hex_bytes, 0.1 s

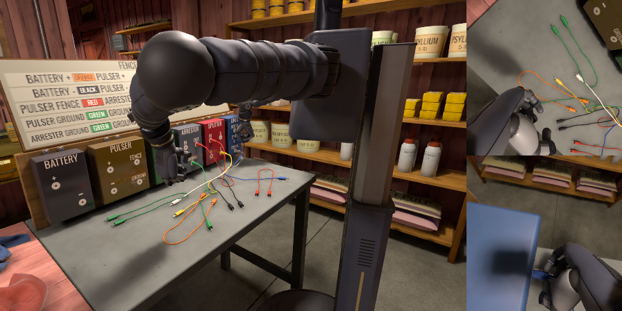R 16 367 1332, -56 83 0, 72 48 50, 4, tips 12 34 105, 18 60 108, 7 45 63, -11 43 56, -22 42 51. L -145 278 724, 53 48 69, 40 -87 29, 17, tips 17 -25 107, 17 -69 108, 7 -44 75, -10 -41 66, -21 -39 59. Base. Camera 471, -1 31 95, 100 2 0

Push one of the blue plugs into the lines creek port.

73E7C67507F5794739D9C8207B38017FD8647FF8007F583E7FD7EB8328077E8817800800800800800800D39800800800800800800800800800800800800800800800800800800
